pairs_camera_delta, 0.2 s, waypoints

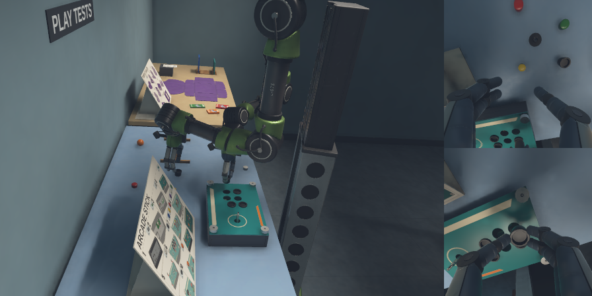R 18 110 1312, -8 88 46, 22 -44 87, 24, tips 0 -20 145, 12 22 146, -12 21 146. L -184 61 1323, -9 88 46, 26 -43 87, 52, tips 0 35 145, 12 -34 147, -12 -34 146. Base. Camera 820, 8 -88 -46

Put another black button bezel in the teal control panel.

R: position x=+10 y=+5 z=-13 rotation rx=-0.1 ry=-2.5 rz=-1.7 grip=-15 thumb thumb_x=+0 thumb_y=+11 thumb_z=-4 index index_x=+0 index_y=-9 index_z=-3 middle middle_x=+0 middle_y=-10 middle_z=-3 | L: position x=+0 y=+0 z=+0 grip=+1 thumb thumb_x=+0 thumb_y=+0 thumb_z=+0 index index_x=+0 index_y=-1 index_z=+0 middle middle_x=+0 middle_y=+0 middle_z=+0 | base forward=+0 left=+0 turn_left=+0.0
